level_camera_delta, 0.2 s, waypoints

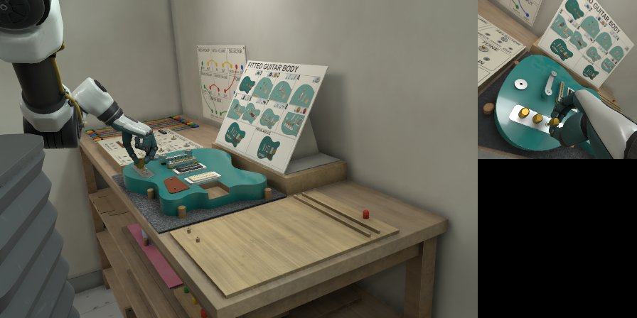R -301 341 1159, 0 100 0, 95 0 31, 11, tips 15 34 124, 24 61 125, 6 59 125, -10 43 56, -22 42 51. Base. Camera 1272, -2 30 95, 100 7 0

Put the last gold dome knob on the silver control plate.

R501505500500500500489t500510497i499494498m500496498r500499500l500500500 B500500500
